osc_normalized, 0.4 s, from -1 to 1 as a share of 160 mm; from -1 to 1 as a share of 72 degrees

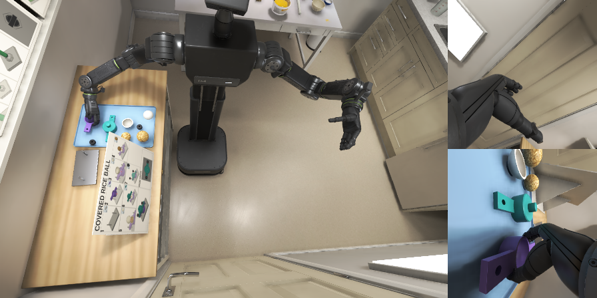R 100 -651 32, 30 -48 -83, 85 53 0, 61, tips 12 4 104, 20 78 105, 5 79 105, -8 34 54, -18 33 48. L 448 368 603, 48 -88 -2, -86 -47 19, 81, tips 13 10 103, 18 -89 104, 3 -89 105, -11 -90 102, -24 -88 86. Base. Camera 730 -113 1161, -37 16 -92, 5 99 15

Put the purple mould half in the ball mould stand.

[0.051, 0.001, 0.334, 0.002, 0.002, 0.005, -0.15, 0.000, 0.014, -0.005, 0.000, -0.012, 0.001, 0.000, -0.008, 0.000, 0.000, 0.000, -0.015, -0.002, 0.000, -0.013, 0.002, -0.003, 0.000, 0.000, 0.000, 0.000, -1.00, 0.000, 0.000, 0.000, 0.000, 0.000, 0.000, 0.000, 0.000, 0.000, 0.000, 0.000, 0.000, 0.000, 0.000, 0.000, 0.000, 0.000, 0.000]
